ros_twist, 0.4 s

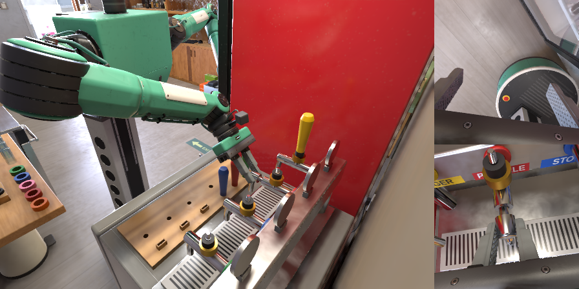R 635 -174 1015, 68 -17 -72, -24 -97 0, 23. L 245 482 832, 1 -1 -100, 48 -88 1, 110. Base. Camera 780 -649 1431, -39 74 -55, 88 47 -1

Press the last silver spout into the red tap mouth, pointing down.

right_twist: {linear: {x: 0.026, y: -0.008, z: 0.001}, angular: {x: -0.01, y: -0.01, z: 0.00}}
right_gripper: {position: 0.000}
left_twist: {linear: {x: 0.000, y: 0.000, z: 0.000}, angular: {x: 0.00, y: 0.00, z: 0.00}}
left_gripper: {position: 0.110}
cmd_vel: {linear: {x: 0.000, y: 0.000}, angular: {z: 0.000}}
